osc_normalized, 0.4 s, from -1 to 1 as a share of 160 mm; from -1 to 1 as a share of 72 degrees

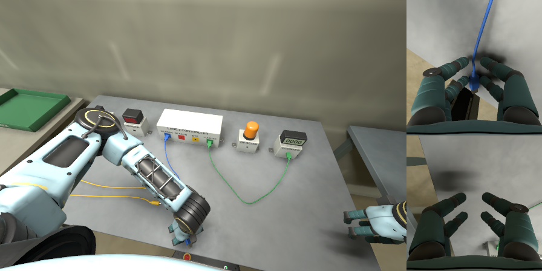R 285 -391 141, 0 0 -100, 0 100 0, 24, tips 19 -20 131, 19 20 131, -19 19 131, -19 -19 131. L 199 92 18, -7 15 -99, 59 -79 -16, 17, tips 19 17 131, 19 -16 131, -19 -17 131, -19 17 131. Base. Head 12 50. Camera 128 13 637, 62 13 -77, 20 -98 0

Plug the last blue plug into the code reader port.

[0.000, 0.000, 0.000, 0.000, 0.000, 0.000, 0.57, 0.000, 0.000, 0.000, 0.000, 0.000, 0.000, 0.000, 0.000, 0.000, 0.000, 0.000, 0.000, -0.006, 0.002, -0.012, -0.061, -0.048, -0.002, 0.69, 0.000, 0.000, 0.000, 0.000, 0.000, 0.000, 0.000, 0.000, 0.000, 0.000, 0.000, 0.000, 0.000, 0.000, 0.000, 0.000, 0.000]
